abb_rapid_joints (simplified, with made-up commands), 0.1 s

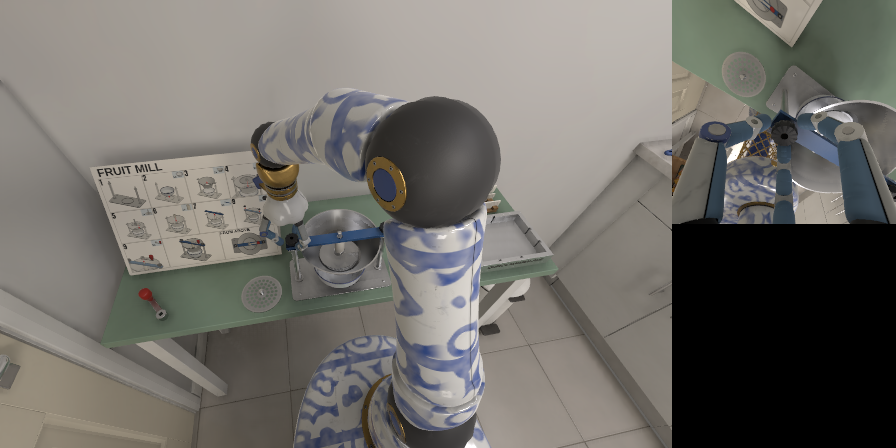R joints -11 15 13 108 -4 57 112, 440 160 1006, -1 0 -100, 7 -100 0, 35, tips 0 -25 146, 22 13 146, -22 13 146. Torso joints 528. Base. Head -11 50. Camera 16 137 1549, 63 -12 -77, -19 -98 0
MoveAbsJ [-11.3,15.4,13.1,108.1,-3.7,57.1,112.2], v10, fine, tool0;
g_MoveTo 35.0;
Set_thumb [0.0,-25.2,145.9];
Set_index [22.5,13.0,146.2];
Set_middle [-22.0,12.6,146.3];
Set_torso [528.5];
Set_base [0.0,0.0,0.0];
Set_head [-10.9,50.0];

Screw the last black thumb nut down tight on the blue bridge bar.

MoveAbsJ [-8.2,15.6,17.0,108.2,-5.2,57.4,86.4], v200, fine, tool0;
g_MoveTo 35.3;
Set_thumb [0.0,-24.8,145.9];
Set_index [22.4,12.8,146.2];
Set_middle [-22.0,12.7,146.2];
Set_base [0.0,0.1,0.0];
